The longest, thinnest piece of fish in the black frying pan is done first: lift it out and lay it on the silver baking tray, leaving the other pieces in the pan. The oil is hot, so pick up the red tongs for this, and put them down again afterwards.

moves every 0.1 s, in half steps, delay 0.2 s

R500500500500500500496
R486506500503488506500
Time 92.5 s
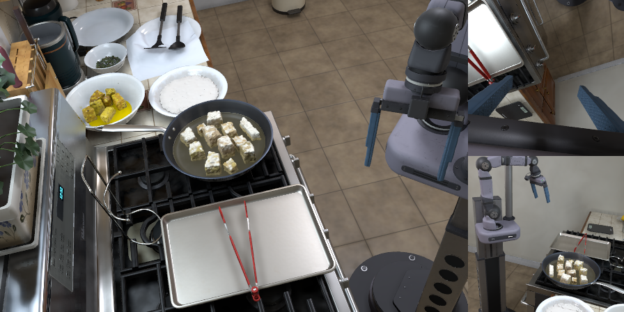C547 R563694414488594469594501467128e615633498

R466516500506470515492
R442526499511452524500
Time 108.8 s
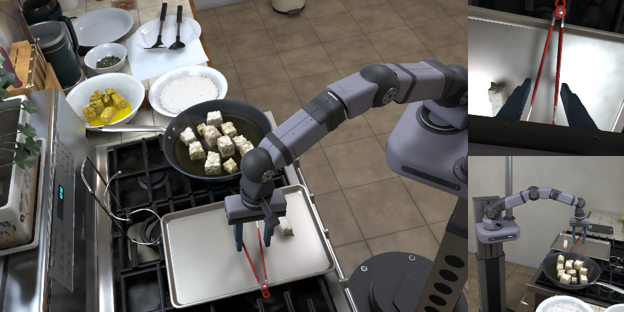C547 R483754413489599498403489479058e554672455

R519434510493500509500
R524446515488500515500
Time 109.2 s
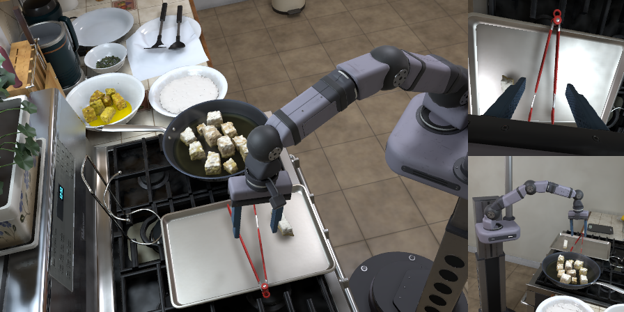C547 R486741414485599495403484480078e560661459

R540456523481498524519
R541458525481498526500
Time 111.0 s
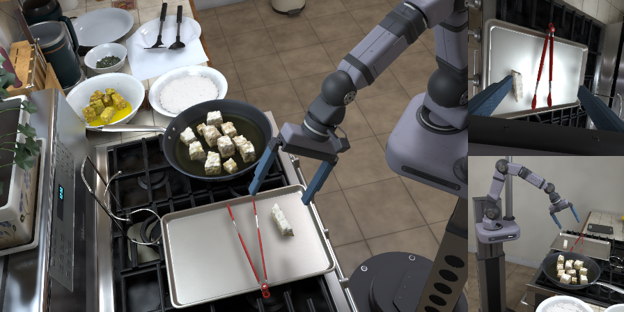C547 R500723423454584472415449486128e593635481

hold
hold
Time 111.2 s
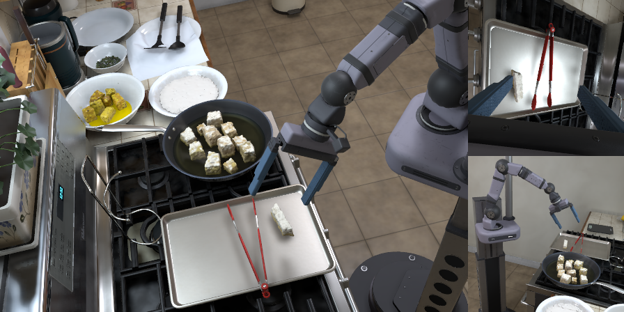C547 R500723423454584472415449486128e593635481

hold
hold
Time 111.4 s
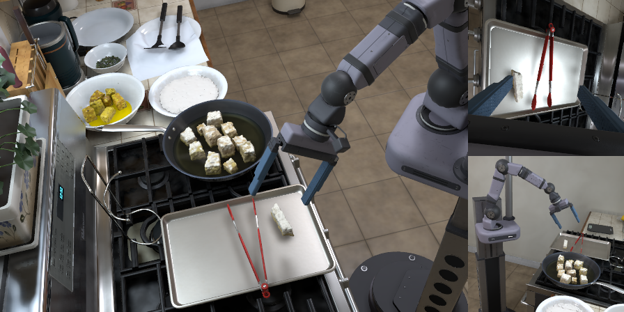C547 R500723423454584472415449486128e593635481

hold
hold
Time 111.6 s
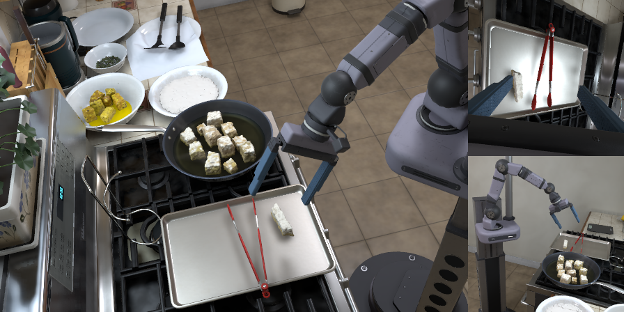C547 R500723423454584472415449486128e593635481

done
